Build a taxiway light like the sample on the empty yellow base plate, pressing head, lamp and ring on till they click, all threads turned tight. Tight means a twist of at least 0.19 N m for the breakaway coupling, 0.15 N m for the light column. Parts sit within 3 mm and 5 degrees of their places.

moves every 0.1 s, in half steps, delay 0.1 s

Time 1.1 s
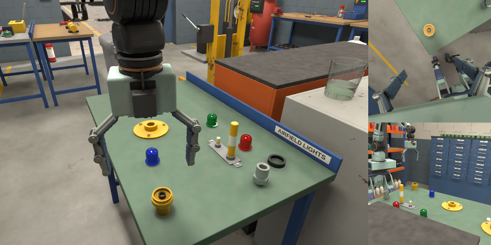C529 R485569338501600499598500519138e527453276

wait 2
B500502498
B500505496
B500508494
B500510492
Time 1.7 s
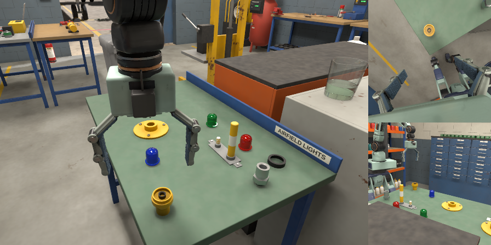C529 R484569338501600499598500518138e526453276

B500512491
B500514489
B500517487
B500519485
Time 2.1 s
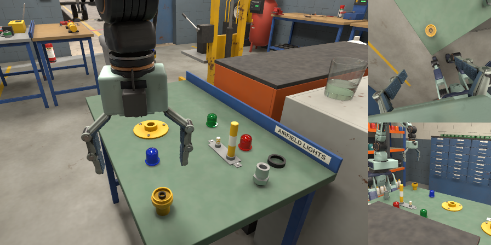C529 R482569339500600499599500515138e521453276

B500521484
B501523482
B501525480
B501526479
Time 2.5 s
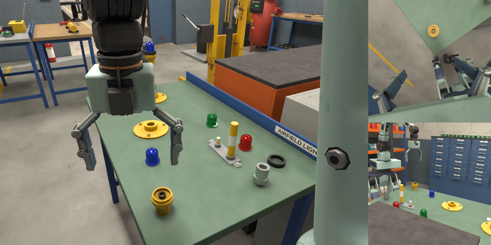C529 R477569340500600499600500510138e514453275

B500528478
B500530477
B501532475
B501533474
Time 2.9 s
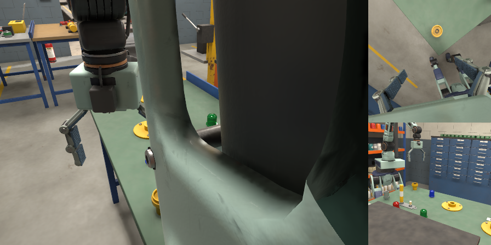C529 R470569342500600499600500503138e503453275

B501534473
B501536472
B501537471
B501537470
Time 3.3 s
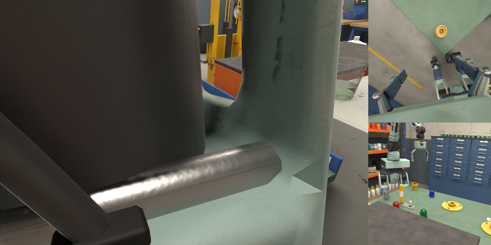C529 R463569345500600499600500494138e490453275

B501538470
B501538470
B501539470
B501539469
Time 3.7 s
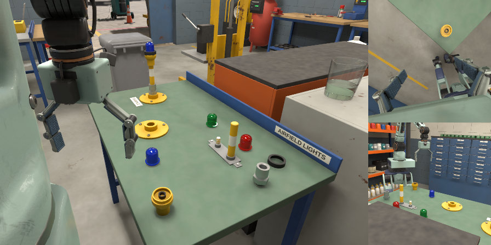C529 R455569350500600499599500485138e475453277

B501540469
B501540469
B501540469
B501539469
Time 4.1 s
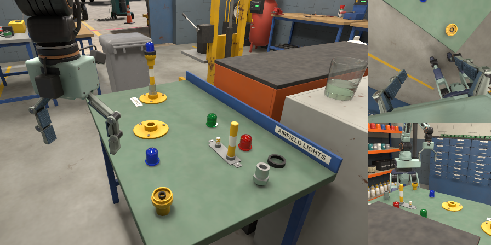C529 R447569355500600499597500475138e460453281

B501538470
B501537470
B501537471
B501537471
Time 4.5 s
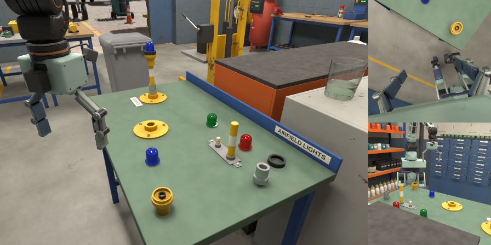C529 R439569361500600499594500465138e443453287

B500536472
B500535472
B501534474
B501532475
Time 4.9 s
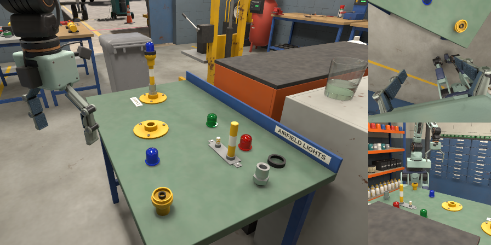C529 R434569366500600499591500458138e434453291

B501530476
B501529477
B500527479
B500525480
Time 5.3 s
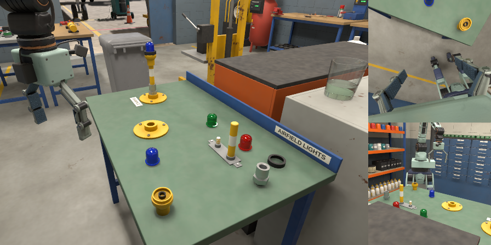C529 R429569372500600499588500452138e424453297

B500523482
B501522483
B500519485
B500517486
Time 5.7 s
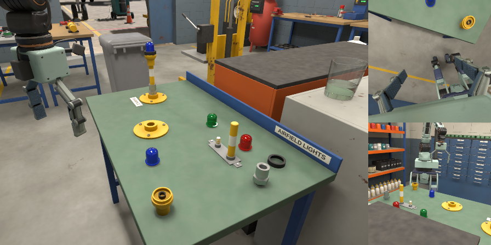C529 R426569376500600499585500447138e416453302

B500515488
B500513490
B500510492
B500508494
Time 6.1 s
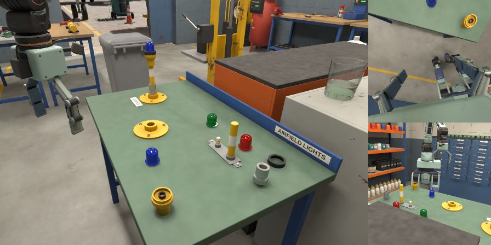C529 R424570378500600499583500444138e411453305

B500505496
B500503498
B501502499
B503503497
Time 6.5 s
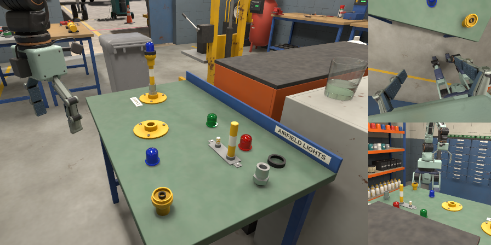C529 R424569379500600499582500443138e409453306

B507507492
B512512487
B516516483
B520520480
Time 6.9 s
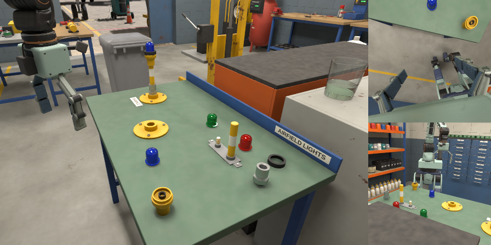C529 R425569384500600499581500441138e409453310

B524524476
B527527472
B529529469
B532531467
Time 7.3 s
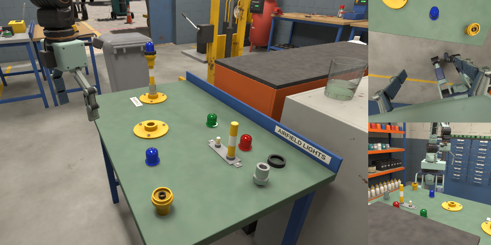C529 R431569397500600499576500435138e409453323

B534533465
B536535464
B537535463
B537536462
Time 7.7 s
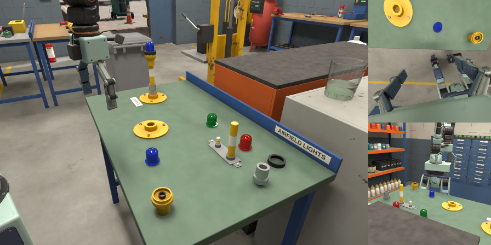C529 R440569414500600499568500427138e410453343

B537536461
B536535463
B535533465
B533532466
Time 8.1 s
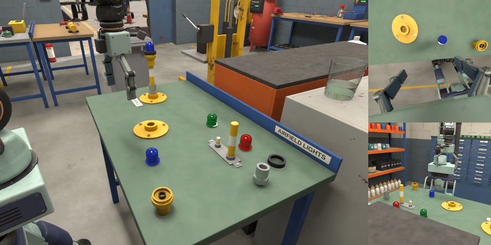C529 R452569431499600499559500420138e414453364

B531530468
B528528471
B525525474
B522522477
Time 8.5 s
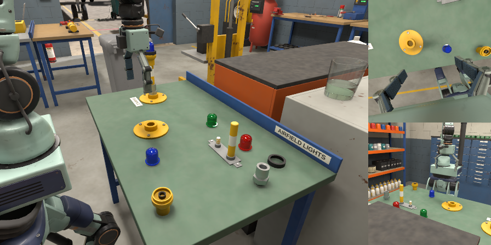C529 R463570444499600499551500414138e419453382

B518517482
B513513486
B509510490
B505506494
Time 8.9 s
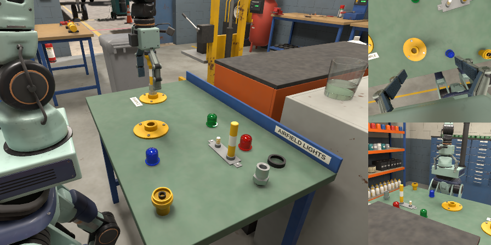C529 R470570450499600499547500412138e423453392

hold
hold
hold
hold
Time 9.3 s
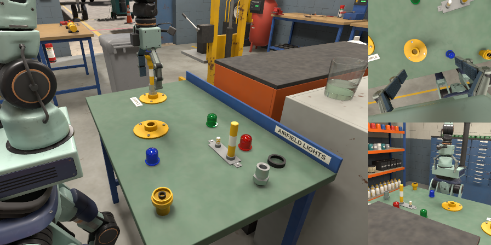C529 R471569451499600499546500411138e424453393

R511500494500492500460
R523502482501482498460
R539504471501472498460
R554504463501460498460
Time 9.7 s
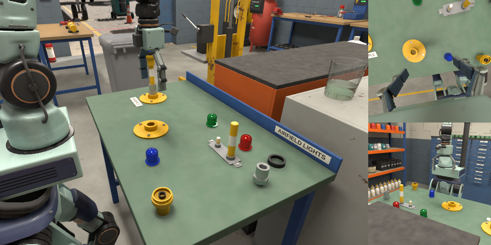C529 R474570449500600500554500416124e424453393

R567508453500450500460
R577512444500442500466
R580516442498438499500
R583518441499436497500
